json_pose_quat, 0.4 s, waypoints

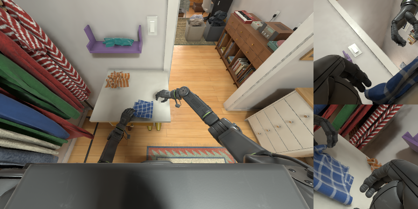R 561 -21 902, 11 36 -93, 29 88 37, 26, tips 13 20 104, 17 59 105, 4 59 105, -10 59 102, -23 61 92. L 484 173 847, 78 -38 -51, -46 22 -86, 29, tips 13 -19 105, 18 -61 105, 3 -61 105, -11 -61 102, -23 -62 92. Base. Head 0 57. Camera 123 1 1529, 54 0 -84, 0 -100 0
{"right": {"position": [0.561, -0.021, 0.902], "rotation": [0.028, 0.156, 0.969, 0.188], "gripper": 0.026, "thumb": [0.013, 0.020, 0.104], "index": [0.017, 0.059, 0.105], "middle": [0.004, 0.059, 0.105], "ring": [-0.010, 0.059, 0.102], "little": [-0.023, 0.061, 0.092]}, "left": {"position": [0.484, 0.173, 0.847], "rotation": [0.263, -0.461, 0.735, -0.422], "gripper": 0.029, "thumb": [0.013, -0.019, 0.105], "index": [0.018, -0.061, 0.105], "middle": [0.003, -0.061, 0.105], "ring": [-0.011, -0.061, 0.102], "little": [-0.023, -0.062, 0.092]}, "base": [0.000, 0.000, 0.000], "head": [0.001, 1.000]}

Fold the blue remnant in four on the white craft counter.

{"right": {"ring": [-0.010, 0.060, 0.103]}, "left": {"position": [0.487, 0.165, 0.848], "rotation": [0.236, -0.506, 0.750, -0.354], "gripper": 0.030, "thumb": [0.013, -0.017, 0.105], "little": [-0.023, -0.063, 0.092]}, "base": [0.000, 0.000, -0.001]}
